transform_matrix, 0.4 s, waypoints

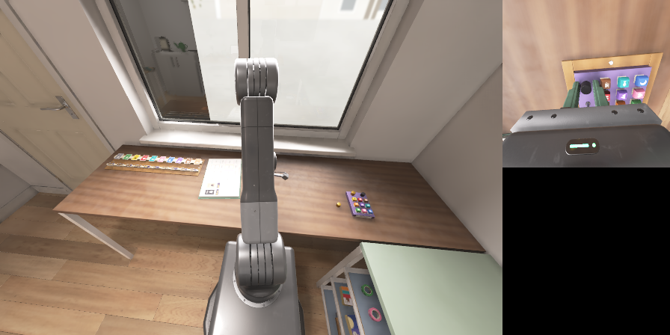R 452 -12 31, 0 0 -100, -100 0 0, 25. Base. Camera -87 8 739, 71 7 -70, 10 -100 0
matrix: 0.002 -1.000 -0.004 0.452 -1.000 -0.002 -0.003 -0.012 0.003 0.004 -1.000 0.031; gripper: 0.025
base: 0.000 0.000 0.000

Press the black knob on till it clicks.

matrix: 0.001 -1.000 -0.004 0.452 -1.000 -0.001 -0.002 -0.013 0.002 0.004 -1.000 0.054
